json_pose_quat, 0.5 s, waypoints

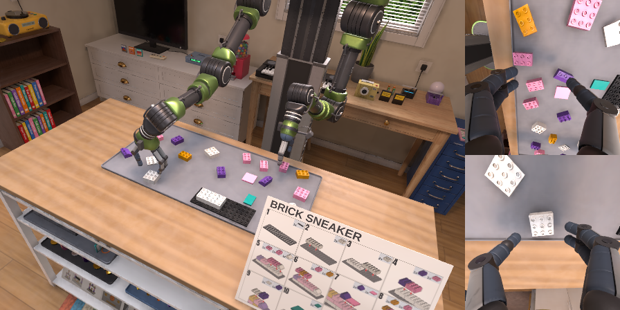R 721 -303 932, 0 2 -100, -11 99 2, 70, tips 0 -44 145, 12 43 147, -12 43 147. L 452 118 977, -2 0 -100, 100 3 -2, 77, tips 0 48 146, 12 -46 147, -12 -47 147. Base. Camera 1371 286 1662, -73 -30 -61, -43 90 8
{"right": {"position": [0.721, -0.303, 0.932], "rotation": [0.001, 0.055, -0.998, -0.012], "gripper": 0.070, "thumb": [0.000, -0.044, 0.145], "index": [0.012, 0.043, 0.147], "middle": [-0.012, 0.043, 0.147]}, "left": {"position": [0.452, 0.118, 0.977], "rotation": [0.008, -0.696, -0.718, 0.009], "gripper": 0.077, "thumb": [0.000, 0.048, 0.146], "index": [0.012, -0.046, 0.147], "middle": [-0.012, -0.047, 0.147]}, "base": [0.000, 0.000, 0.000]}

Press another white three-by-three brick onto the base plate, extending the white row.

{"right": {"position": [0.722, -0.304, 0.894], "rotation": [-0.001, 0.054, -0.998, -0.014], "gripper": 0.046, "thumb": [0.000, -0.032, 0.144], "index": [0.012, 0.033, 0.146], "middle": [-0.012, 0.033, 0.146]}, "left": {"index": [0.012, -0.047, 0.146], "middle": [-0.012, -0.047, 0.146]}}
